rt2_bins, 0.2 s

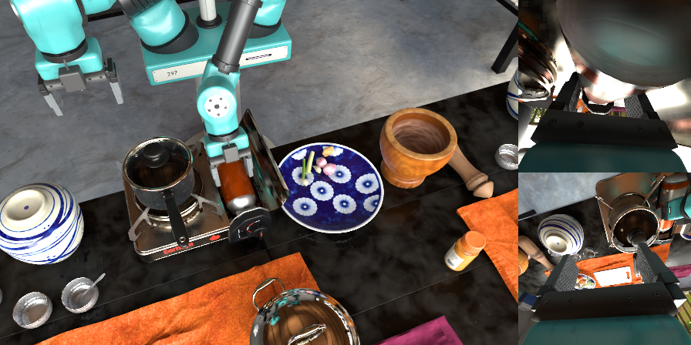R 605 -323 350, 0 0 -100, 0 100 0, 94. L 647 -84 81, 39 3 -92, -6 100 1, 69. Camera 1203 -175 851, -57 16 -81, 28 96 -1

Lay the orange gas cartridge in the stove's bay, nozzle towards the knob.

0 128 128 128 128 128 128 0 128 128 128 128 128 128 27
